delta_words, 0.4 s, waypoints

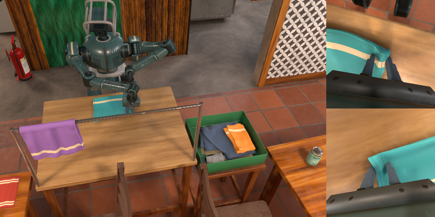R -205 1425 1457, -20 98 9, -96 -18 -20, 30. L -228 1425 1597, -12 98 -17, 97 15 21, 29. Base. Camera 2242, 1 69 72, 100 -1 0

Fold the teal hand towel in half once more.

R left 7 down 2 near 2 tipnear 1 tipleft 4 close 13 L left 7 down 2 near 1 tipnear 1 tipleft 4 close 12 B500500500
